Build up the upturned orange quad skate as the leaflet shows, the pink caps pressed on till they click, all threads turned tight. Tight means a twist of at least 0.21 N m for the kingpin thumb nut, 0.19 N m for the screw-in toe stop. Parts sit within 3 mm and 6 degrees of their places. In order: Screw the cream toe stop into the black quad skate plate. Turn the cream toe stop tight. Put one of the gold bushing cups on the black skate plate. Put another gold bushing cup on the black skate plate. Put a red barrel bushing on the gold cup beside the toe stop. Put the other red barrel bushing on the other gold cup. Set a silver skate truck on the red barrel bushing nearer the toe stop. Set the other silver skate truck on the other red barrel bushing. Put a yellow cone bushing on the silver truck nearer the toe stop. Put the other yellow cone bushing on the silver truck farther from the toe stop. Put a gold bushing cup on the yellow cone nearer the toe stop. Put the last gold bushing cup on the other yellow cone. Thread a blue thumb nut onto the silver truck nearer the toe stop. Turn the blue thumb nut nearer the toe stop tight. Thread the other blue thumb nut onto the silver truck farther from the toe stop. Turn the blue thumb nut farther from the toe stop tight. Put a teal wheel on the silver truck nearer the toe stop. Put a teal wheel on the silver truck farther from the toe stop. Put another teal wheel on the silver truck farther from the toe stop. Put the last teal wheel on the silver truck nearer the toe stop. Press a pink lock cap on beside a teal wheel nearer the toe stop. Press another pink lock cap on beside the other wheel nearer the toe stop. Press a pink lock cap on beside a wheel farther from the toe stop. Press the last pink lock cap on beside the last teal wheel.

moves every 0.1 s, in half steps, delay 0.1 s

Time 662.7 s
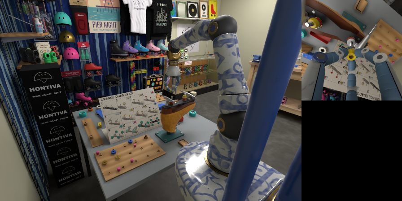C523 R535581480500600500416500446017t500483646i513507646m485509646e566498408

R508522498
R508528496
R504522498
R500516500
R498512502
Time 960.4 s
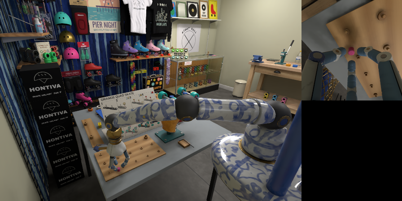C523 R461655402501600500536500593027t500478646i518511647m481511646e533564379

R500510500
hold
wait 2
Rt500504500i496497500m503498500
hold
Rt500504500i496497500m504498500
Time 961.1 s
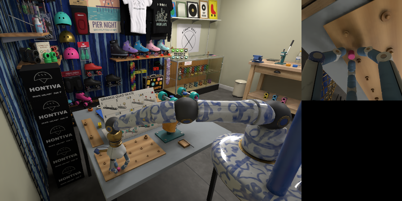C523 R461658402500600500536500593026t500479646i518510647m482510646e533565380

Rt500504500i495498500m504498500
Rt500504500i495498500m504498500
Rt500504500i495498500m504498500
Rt500504500i495497499m504498500
Rt500502499i497498498m503499499
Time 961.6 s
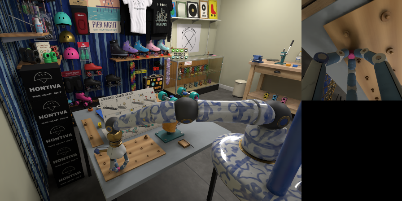C523 R461658402500600500536500593013t500485646i512507647m487508647e533565380

Rt500506497i491494494m509495495
Rt500511494i485491490m514491491
R500492500t500512494i484491490m515491490
R500476500t500512494
R504454500
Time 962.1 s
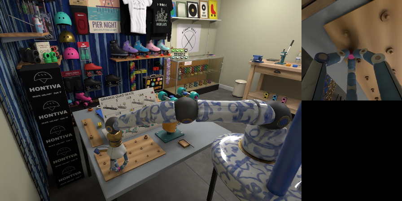C523 R461657402500600500536500593010t500486646i510506646m488506646e533565380

R508434498
R522416497
R538402495
R554404492
R564414496
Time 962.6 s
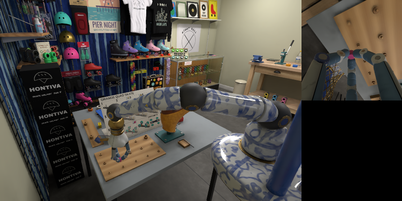C523 R465638402500600500536500593010t500486646i510506646m488506646e537547374

R564440498
R558470498
R540490499
R518498499
hold
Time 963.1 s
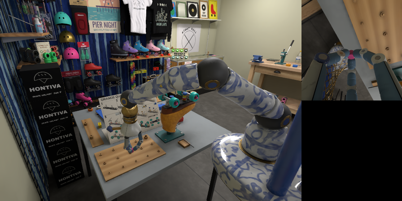C523 R480625400500600500536500593010t500486646i510506646m488506646e547528368

hold
hold
R500498500 B499498502
B499494505
B498489508
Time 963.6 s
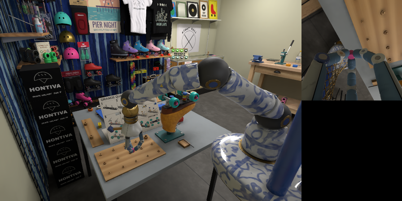C523 R481625400500600500535500594010t500486646i510506646m488506646e547528368

B497484511
B496479514
B495475518
B494472521
B494468523
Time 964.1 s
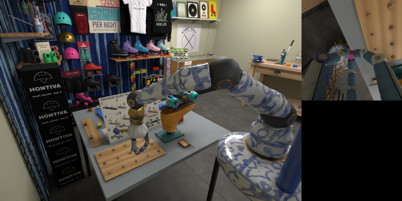C523 R489625397500600500531500595010t500486646i510506646m488506646e556528368

B493464526
Rt500512493i486492491 B493460529
B492456531
B491453534
B491450536
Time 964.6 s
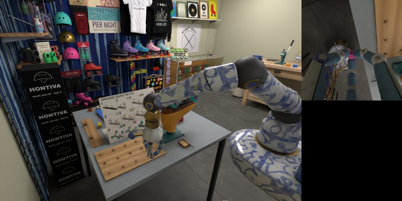C523 R506625391500600500521500598010t500486646i510506646m488507646e576528369

B491447538
B491445540
B490444541
B490442542
B489440543
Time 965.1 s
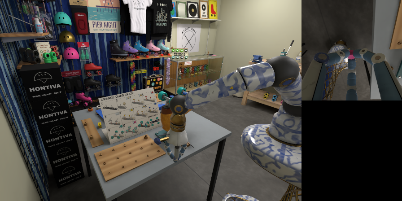C523 R531625385500600500507500600010t500486645i510506646m489507646e604528374

B489439544
B490438544
B490438545
B489438545
B489438544
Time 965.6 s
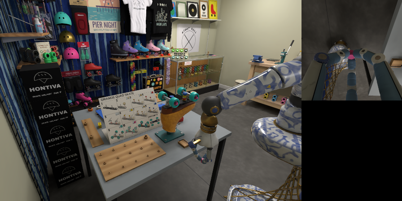C523 R561625384500600500490500599010t500486645i510506646m489507646e634528385

B490438544
B490440543
B490441543
B490443542
B490445540
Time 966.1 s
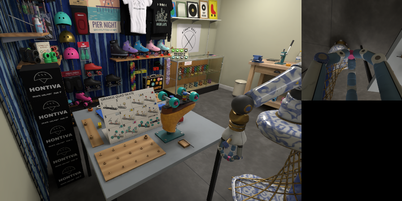C523 R590625387500600500473500596010t500486645i510506646m489507646e663528401

B490447538
B491450536
B492453534
B492456531
B492459529
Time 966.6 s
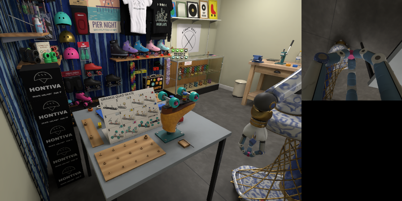C523 R615625394500600500460500592010t500486645i510506646m489507646e684528418

B493463527
B494466525
B494470521
B495475518
B496480515
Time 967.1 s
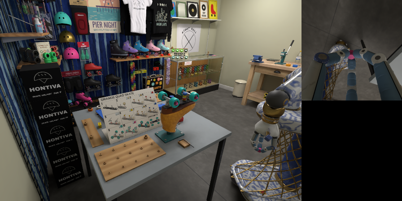C523 R631625401500600500451500587010t500486645i510506646m489507646e698528431

B497484512
B498488508
B498492505
hold
hold
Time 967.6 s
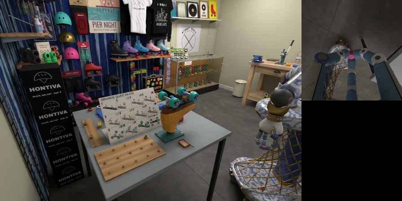C523 R637625404500600500448500585010t500486645i510506646m489507646e703528437

hold
Ri486493492m514490491
hold
hold
hold
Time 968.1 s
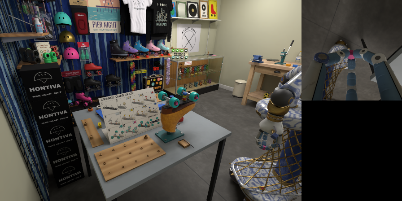C523 R637625404500600500448500585010t500486645i510506646m488506646e703528437

B502496504
B505490511
B510483519
B514477526
B518470534
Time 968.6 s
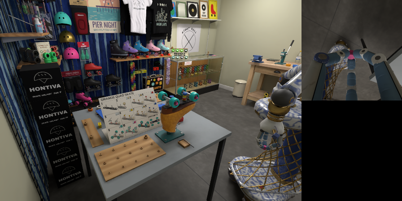C523 R639625405500600500445500584010t500486645i510506646m488506646e703528440

B521464541
B524459547
B528454552
B531450557
B533447562
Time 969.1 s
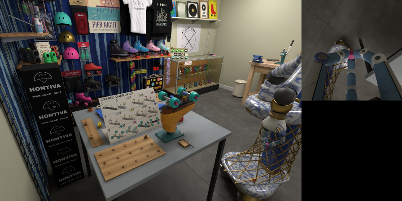C523 R645625409500600500432500574010t500486645i510506646m488506646e703528455

B535444565
Rt500512494i486492492m515492491 B536442567
B538440569
B538440569
B538441569
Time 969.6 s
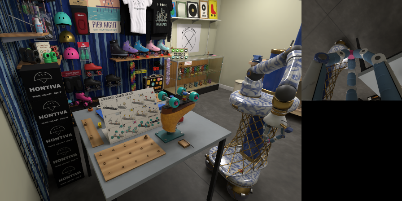C523 R652625418500600500416500555010t500487645i510506646m489507646e697528476

B537442568
B535443566
B534445563
B532448560
B529453555
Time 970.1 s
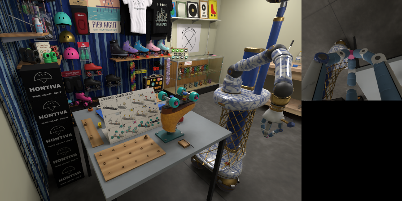C523 R657625429500600500405500532010t500487645i510506646m489507646e686528496

B526457549
B523462543
B519468537
B515474529
B511480522
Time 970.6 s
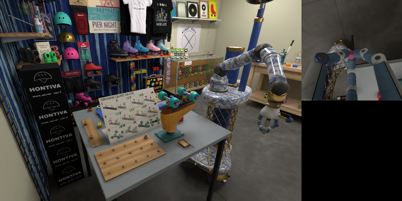C523 R658625436500600500401500514010t500487645i510506646m489507646e676528508

B507487514
B503494507
hold
hold
hold
